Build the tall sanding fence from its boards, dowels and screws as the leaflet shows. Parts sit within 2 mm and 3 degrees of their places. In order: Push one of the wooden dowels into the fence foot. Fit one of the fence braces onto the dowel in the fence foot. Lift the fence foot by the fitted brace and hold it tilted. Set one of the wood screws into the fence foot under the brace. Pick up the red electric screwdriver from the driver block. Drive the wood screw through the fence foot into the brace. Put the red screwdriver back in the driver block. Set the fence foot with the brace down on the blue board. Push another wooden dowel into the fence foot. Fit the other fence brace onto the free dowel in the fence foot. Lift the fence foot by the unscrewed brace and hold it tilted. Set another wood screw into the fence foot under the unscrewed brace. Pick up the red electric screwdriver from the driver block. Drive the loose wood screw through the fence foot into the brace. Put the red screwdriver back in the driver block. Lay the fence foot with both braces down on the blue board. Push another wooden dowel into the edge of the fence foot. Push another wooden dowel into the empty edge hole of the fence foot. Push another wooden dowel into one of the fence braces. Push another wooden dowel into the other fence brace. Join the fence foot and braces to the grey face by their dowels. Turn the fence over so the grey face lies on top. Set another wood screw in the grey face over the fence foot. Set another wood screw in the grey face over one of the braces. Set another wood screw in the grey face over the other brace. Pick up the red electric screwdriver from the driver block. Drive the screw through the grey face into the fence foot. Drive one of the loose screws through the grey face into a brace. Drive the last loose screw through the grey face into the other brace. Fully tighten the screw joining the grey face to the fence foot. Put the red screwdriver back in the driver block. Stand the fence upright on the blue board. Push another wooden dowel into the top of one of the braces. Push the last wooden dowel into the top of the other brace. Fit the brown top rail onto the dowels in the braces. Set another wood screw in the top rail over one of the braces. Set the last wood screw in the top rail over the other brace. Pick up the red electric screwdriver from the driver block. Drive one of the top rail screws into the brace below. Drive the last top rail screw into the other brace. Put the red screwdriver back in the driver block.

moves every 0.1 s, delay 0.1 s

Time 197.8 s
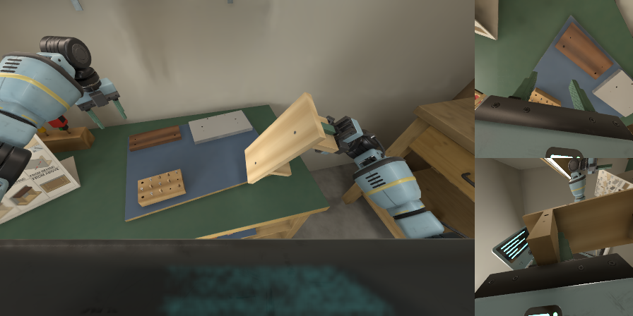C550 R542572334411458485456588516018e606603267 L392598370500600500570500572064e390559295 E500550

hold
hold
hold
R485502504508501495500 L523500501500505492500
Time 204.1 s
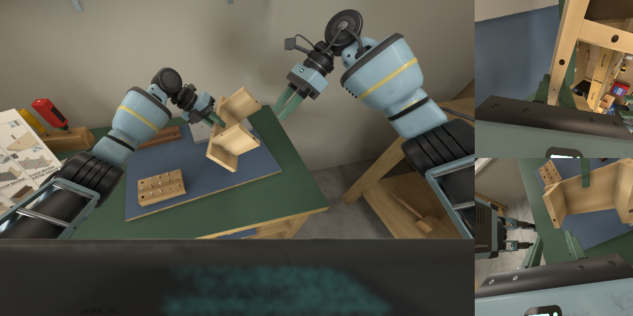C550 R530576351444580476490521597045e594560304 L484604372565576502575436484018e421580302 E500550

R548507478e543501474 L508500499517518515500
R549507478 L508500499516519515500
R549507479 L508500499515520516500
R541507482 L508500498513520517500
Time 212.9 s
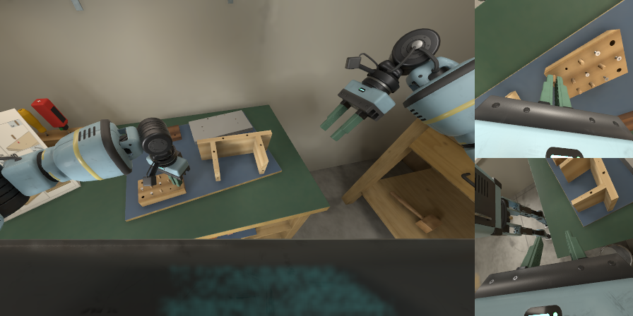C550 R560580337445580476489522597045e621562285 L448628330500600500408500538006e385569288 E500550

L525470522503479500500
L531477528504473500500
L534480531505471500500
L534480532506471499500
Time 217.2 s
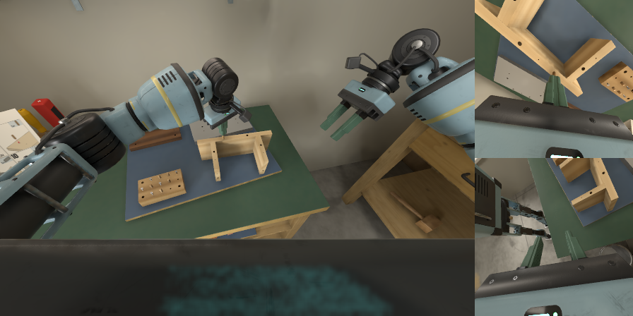C550 R560580337445580476489522597045e621562285 L486605366497598518426510434000e428560309 E500550

L499509501
L499514501
L499515502e501503500
L500520503
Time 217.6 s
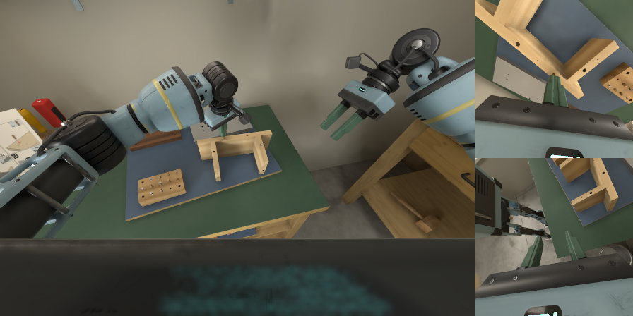C550 R560580338445580476489522597045e621562286 L485608367497598518426510434000e428562309 E500550

L500523503
L499525503
L499525502
L497525501
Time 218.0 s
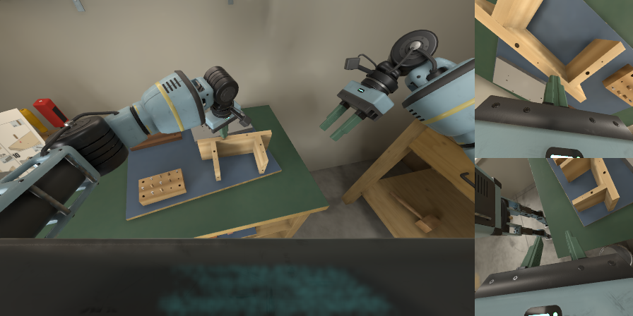C550 R560580338445580476489522597045e620563287 L486610369498598519426511434000e429562310 E500550

hold
L497517501
L497508501
L498503501
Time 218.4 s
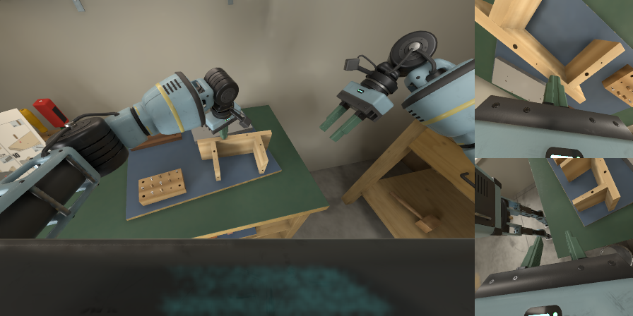C550 R560581338445580476489522597045e621563286 L486611368497598519426511434000e429562310 E500550

hold
L498502501
hold
hold
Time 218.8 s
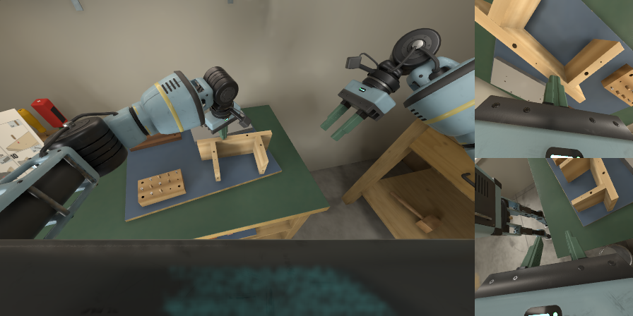C550 R560580337445580476489522597045e621562285 L486610367497598518426510434000e428562309 E500550

hold
hold
hold
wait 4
L498490497499499500500
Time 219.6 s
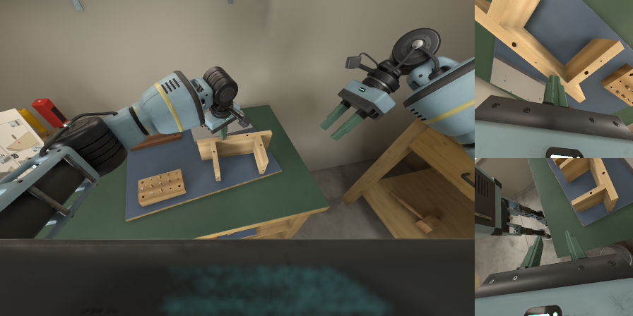C550 R560580337445580476489522597045e621562285 L485611367497598518426510433000e428562309 E500550

L493478493499498500510
L478478486498495498506
L463489480496491497509
L456500478495489497500
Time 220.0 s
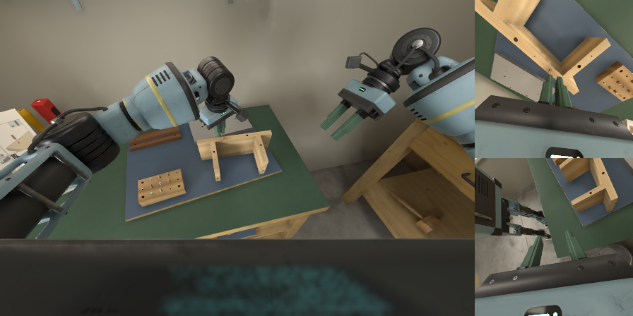C550 R560580337444580476489522597045e620562285 L481604364497599517429510431009e423560309 E500550

L455507478495489498512
L456513478495489498500
L457516479495490498504e460508480
L458518480495490498500
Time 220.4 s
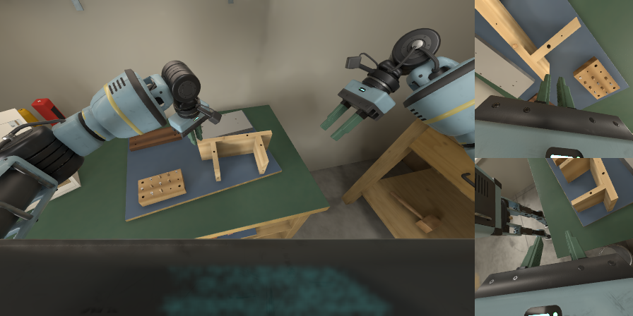C550 R560580337445580476489522597045e621562285 L462605355499599510441507419014e405564302 E500550

L459521480495490498504
L461526480495490499500
L464530482496491499500
L472536486497493499500
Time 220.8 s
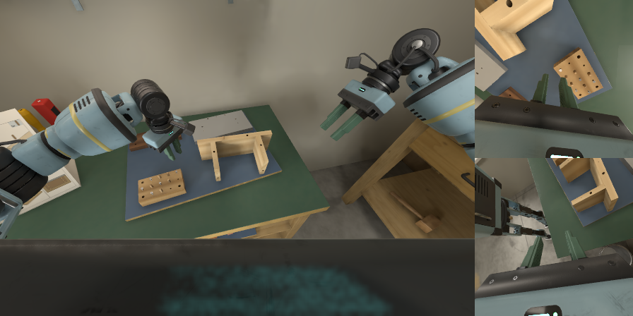C550 R560580337445580476489522597045e621562285 L444614346500600503454503411022e389568292 E500550

L480539490497495499500
L490527495
L497511499
hold
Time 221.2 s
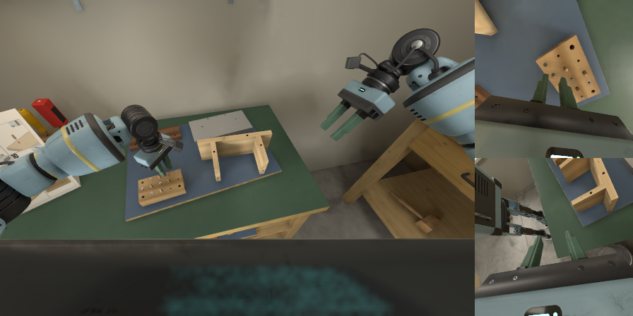C550 R560580337445580476489522597045e621562285 L435628341501600500461500408022e384573285 E500550

hold
hold
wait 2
L501505500500500501500
L501509500
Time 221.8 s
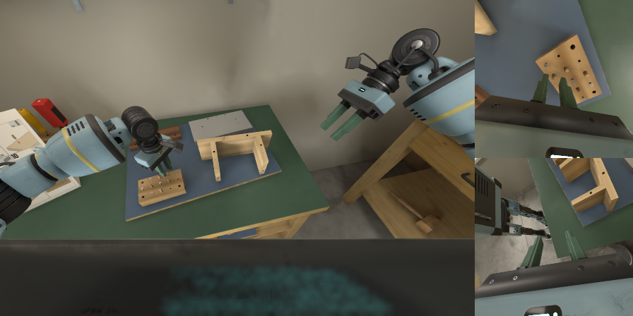C550 R560580337445580476489522597045e621562285 L435628341501600500461500408022e384574285 E500550

L500511500
L500509501
L500506500
hold
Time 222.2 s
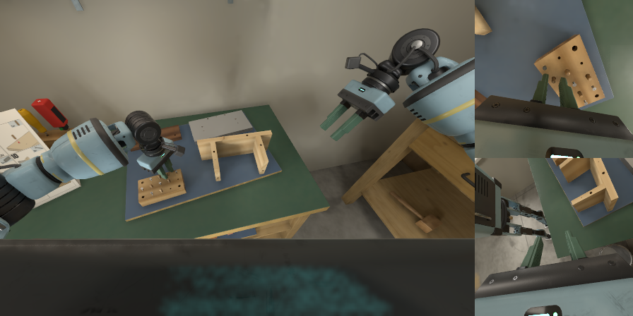C550 R560580337445580476489522597045e621562285 L435633341500600500461500408022e384575285 E500550

L500500500
L500500500500500500478
hold
hold
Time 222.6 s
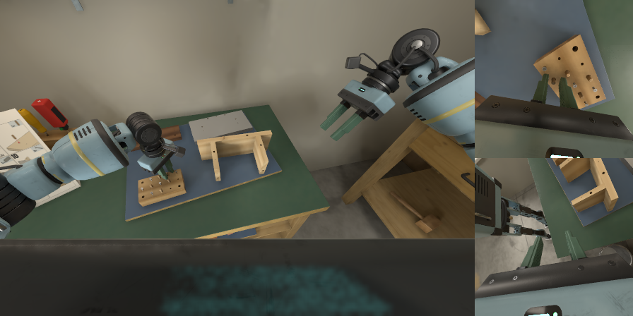C550 R560580337445580476489522597045e621562285 L435633341500600500461500408015e384575285 E500550

hold
hold
hold
L500488500
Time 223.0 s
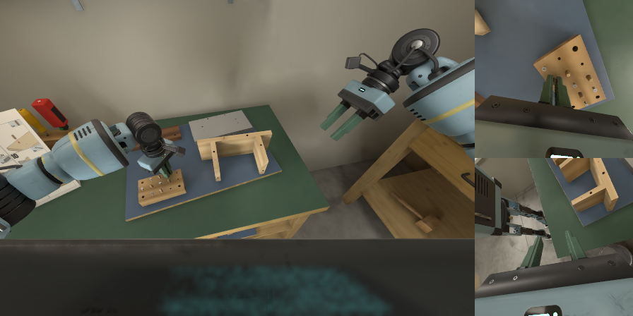C550 R560580337445580476489522597045e621562285 L435633341500600500461500408006e384575285 E500550

L502475501
L511464505500499501500
L522462508501497501500
L532465513502495501500
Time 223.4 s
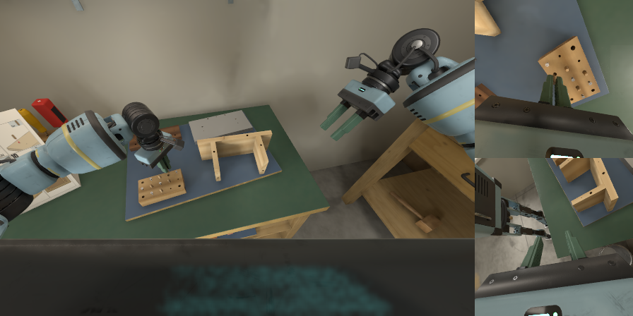C550 R560580337445580476489522597045e621562286 L437624342500600500462500408006e385572287 E500550

L539470515502494500500
L544475517503494500500e534489526
L545478518504494501500
L546481518504494501500
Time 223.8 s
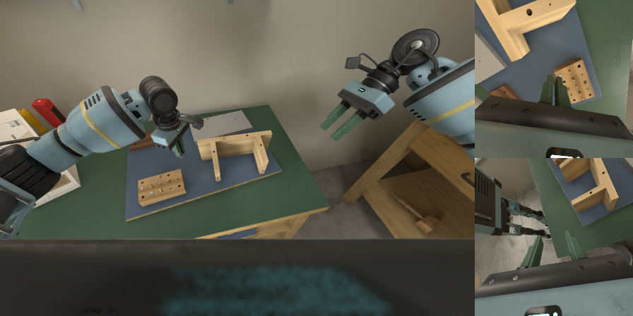C550 R560580337445580476489522597045e621562285 L453610348499600503469503405006e397568297 E500550

L547483518504493500500
L547485519504493500500
L548486519504493500500
L548488519504494499500
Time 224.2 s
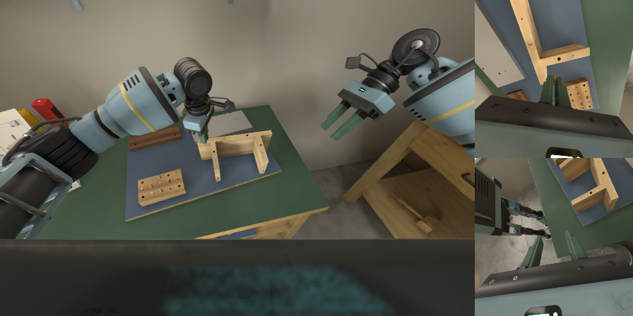C550 R560580337445580476489522597045e621562285 L474603357498600508479507403006e416563306 E500550

L549490519504494499500
L549495520504493499500
L548501520504493500500
L540514518504494500500
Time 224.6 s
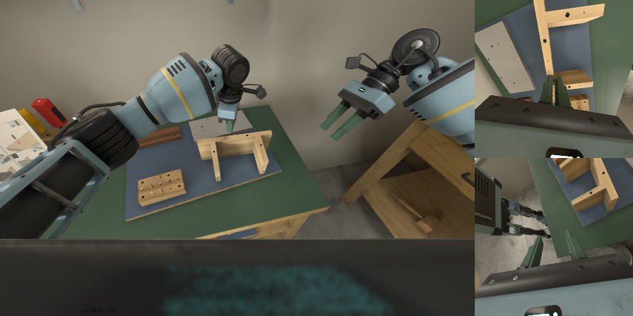C550 R560580337445580476489522597045e621562285 L495599365497599512489512401006e439558310 E500550

L529523516504496499500
L514520510
L504509505
hold
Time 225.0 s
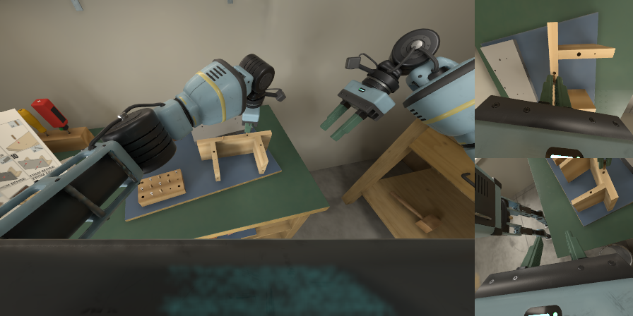C550 R560580337445580476489522597045e620562285 L508606371497599516495515401006e456557308 E500550

hold
hold
hold
hold
L500501498499500501500
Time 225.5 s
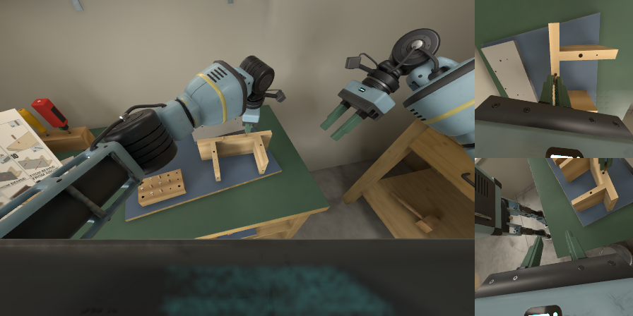C550 R560580337445580476489522597045e621562285 L508607372497599516495516401006e456557308 E500550

L500502497498499501500
L501503498498499501500
L500505500
L500508501
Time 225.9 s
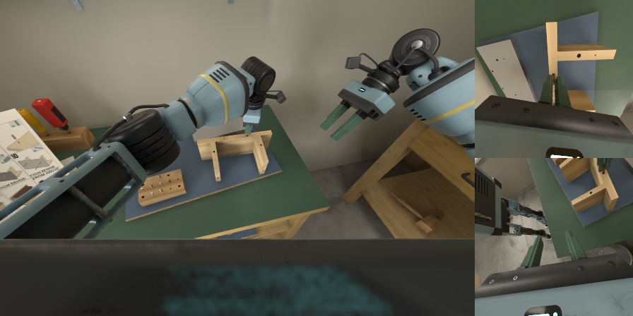C550 R560580337445580476489522597045e621562285 L508608371496599514496513401006e458557308 E500550

L499510502
hold
L500504500
hold
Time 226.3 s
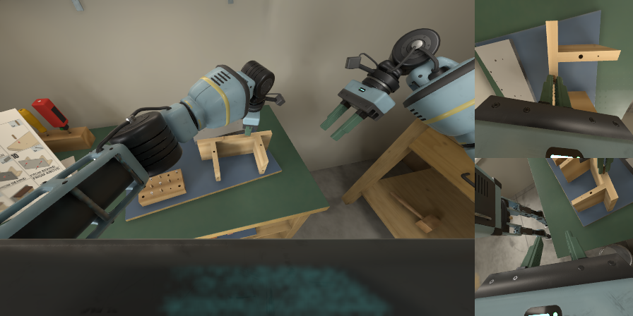C550 R560580337445580476489522597045e621562286 L508610371495599514496514401006e459558308 E500550

hold
L501502500500500500510
hold
hold
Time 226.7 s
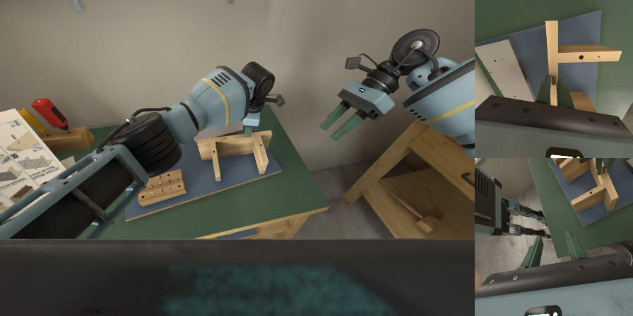C550 R560580337445580476489522597045e621562285 L508611371495599514496514401016e459558307 E500550

hold
hold
L500495499
L500490498
L499488498
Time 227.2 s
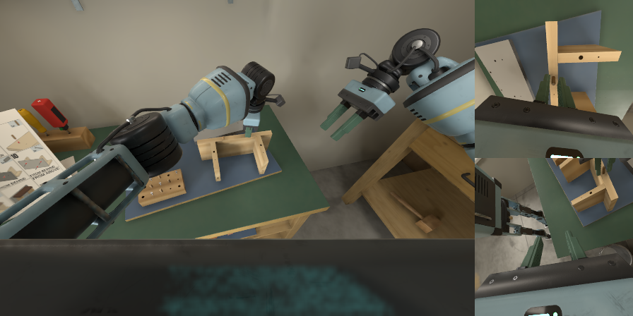C550 R560580337445580476489522597045e621562285 L508610371495599514496514401016e458558307 E500550

L499489499
L500493500
hold
hold
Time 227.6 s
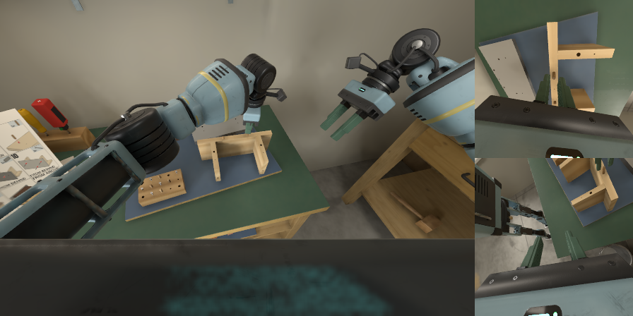C550 R560580337445580476489522597045e621562285 L508606371495599514496514401016e457556308 E500550

L500500500500500500484
hold
hold
hold
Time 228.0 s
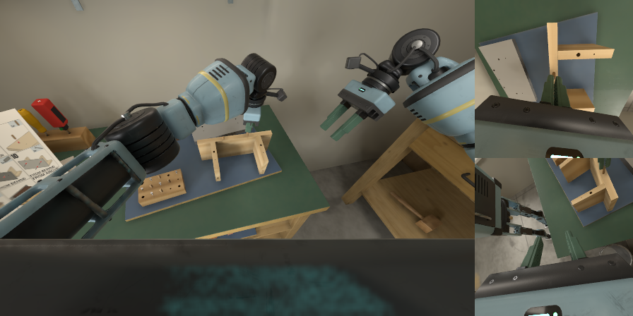C550 R560580337445580476489522597045e621562285 L508606371495599514496514401000e457556308 E500550

L500501500
L499507501
L499512501
L500515502
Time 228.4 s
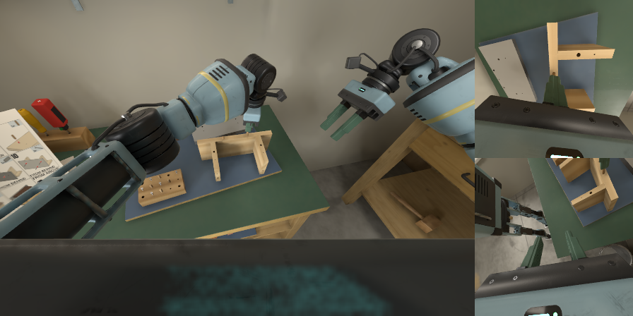C550 R560580337445580476489522597045e621562285 L508607371495599514496514401000e457557308 E500550

L500517502
L500521502
L499524503
L498525503
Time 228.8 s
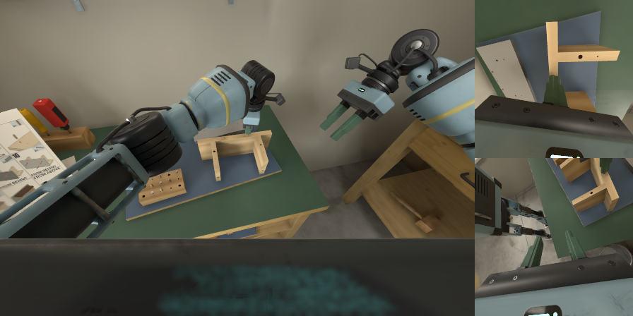C550 R560580338445580476489522597045e621563286 L508610372496599515496515401000e459558308 E500550

L498525502
L498523503498500500500
L498521502
L497513502e496502502
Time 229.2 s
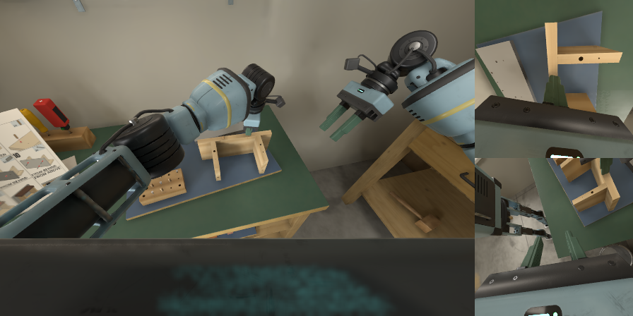C550 R560580338445580476489522597045e621563287 L509612373496599516495515401000e460559308 E500550

L496504501e494499503
L496502502
hold
hold
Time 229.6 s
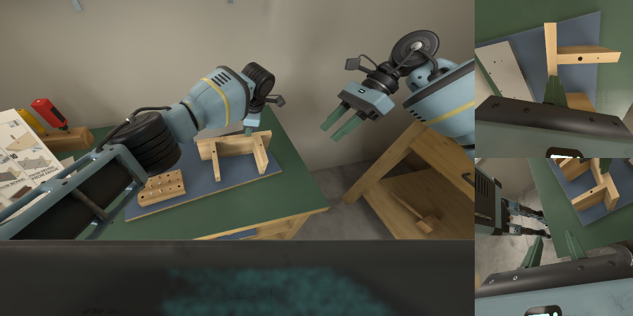C550 R560580337445580476489522597045e621563285 L508611371496599514496514401000e458558307 E500550

hold
hold
L495489496
L489477490499502500500
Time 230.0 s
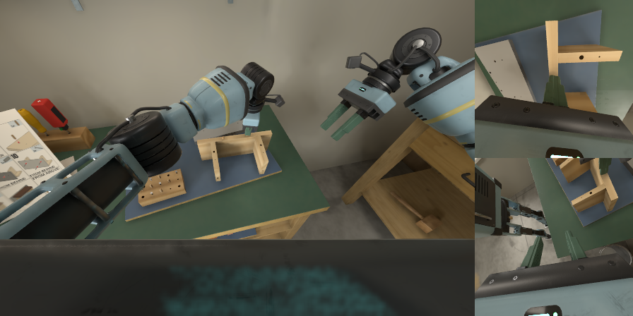C550 R560580337445580476489522597045e621562285 L508611371496599514496514401000e458558307 E500550

L474478483498504500500
L460490477497506500510
L452500475496507500508
L450504475495507500509
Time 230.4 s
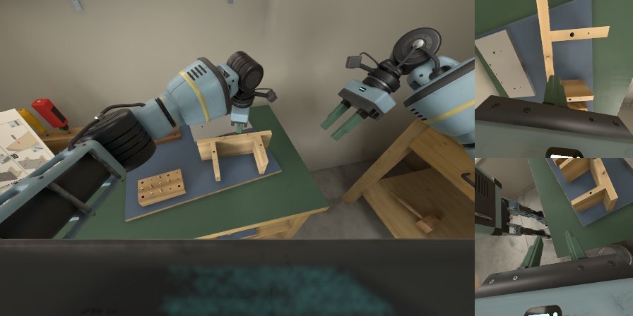C550 R560580337444580476489522597045e621562285 L497603365496599513490512401002e441559310 E500550

L450508475495507500500e444512491
L451511474495507500504e446511487
L451514473495507500500e448511483
L451515474496507500504
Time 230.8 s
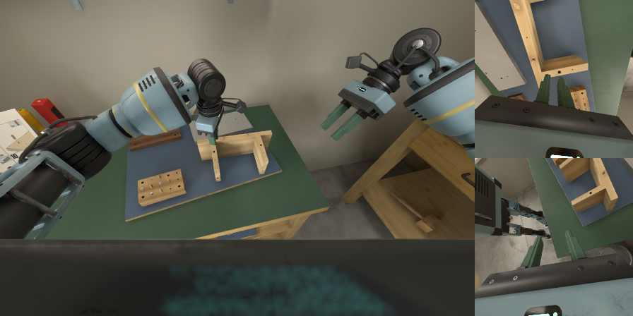C550 R560580337444580476489522597045e621562285 L476605354498600508480507402015e417565306 E500550

L452517475496508500500
L453519476496507499503
L454523477496507499500
L456527478496507500500
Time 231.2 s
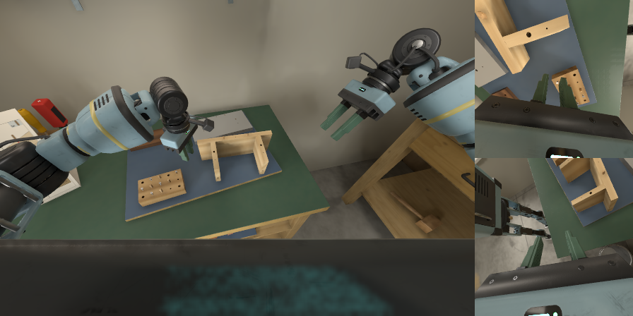C550 R560580337445580476489522597045e621562285 L455611343499600503470503405022e396569296 E500550

L464534481497505500500
L473538485498504499500
L485528492
L494512498
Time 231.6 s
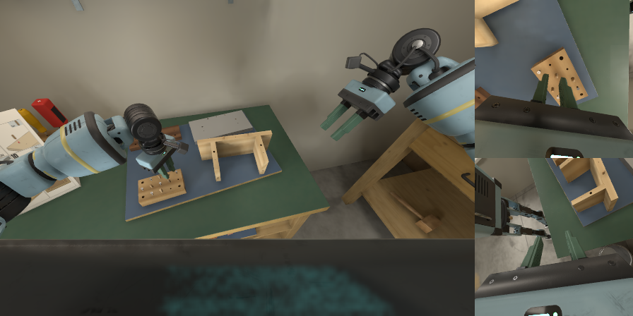C550 R560580337445580476489522597045e621562285 L440625335500600500462500408022e383573284 E500550

L500503500
hold
hold
hold
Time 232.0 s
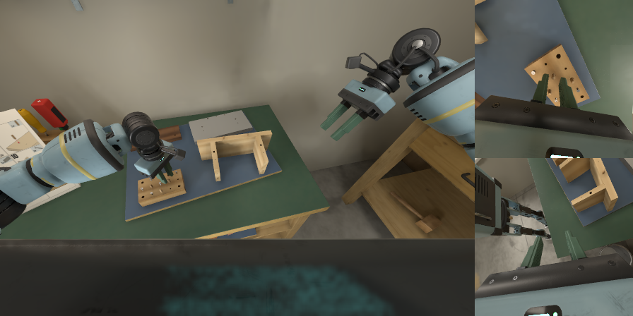C550 R560580337445580476489522597045e621562285 L438628334500600499461500408022e382574283 E500550

hold
L500505501
L500510501500500501500
L500512500
L500510500
